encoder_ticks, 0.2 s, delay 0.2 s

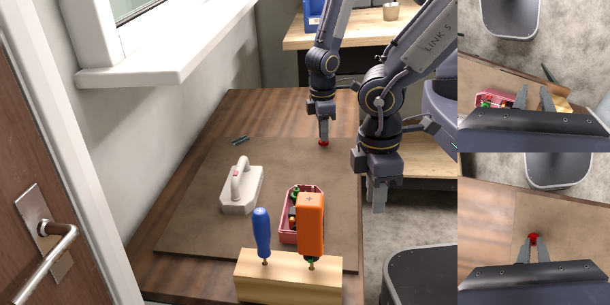R joints -5 47 -10 113 -34 23 29, 415 -202 48, 0 0 -100, 0 100 0, 13. L joints -2 31 -4 117 -32 36 24, 403 220 135, 0 0 -100, 0 100 0, 25. Torso joints 505. Camera 611 809 625, 7 -86 -51, -99 0 -14
1995,2582,1931,3336,1664,2309,2381,13,2029,2397,2003,3376,1689,2459,2327,25,505

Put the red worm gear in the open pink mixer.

1898,2584,1965,3286,1713,2396,2439,0,2029,2398,2003,3376,1689,2459,2327,25,505
